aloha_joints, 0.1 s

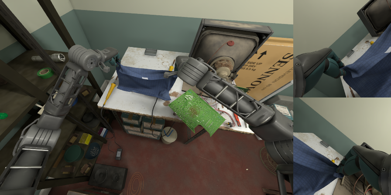R joints 82 31 -74 95 32 -74 61, 688 -89 938, 37 -3 -93, 93 3 37, 0, tips 21 39 125, 21 53 126, 5 45 124, -13 47 122. L joints 53 36 -28 94 39 -68 10, 703 243 940, 38 -2 -92, -88 29 -37, 0, tips 15 -41 125, 22 -53 126, 5 -48 124, -13 -47 121. Torso joints 166. Base. Head 8 55. Camera 231 10 1320, 57 8 -82, 14 -99 0
[0.921, 0.620, -0.493, 1.648, 0.689, -1.191, 0.180, 0.00, 0.015, -0.041, 0.125, 0.022, -0.053, 0.126, 0.005, -0.048, 0.124, -0.013, -0.047, 0.121, 1.431, 0.544, -1.284, 1.654, 0.565, -1.296, 1.071, 0.00, 0.021, 0.039, 0.125, 0.021, 0.053, 0.126, 0.005, 0.045, 0.124, -0.013, 0.047, 0.122, 0.166, 0.000, 0.000, 0.000, 0.140, 0.960]

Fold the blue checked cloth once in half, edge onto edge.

[0.874, 0.582, -0.506, 1.562, 0.622, -1.012, 0.150, 0.00, 0.022, -0.085, 0.096, 0.018, -0.023, 0.110, 0.005, -0.038, 0.117, -0.013, -0.048, 0.121, 1.372, 0.520, -1.315, 1.574, 0.423, -1.171, 1.116, 0.00, 0.022, 0.084, 0.096, 0.018, 0.021, 0.109, 0.005, 0.035, 0.118, -0.013, 0.047, 0.122, 0.167, 0.000, 0.000, 0.000, 0.141, 0.960]
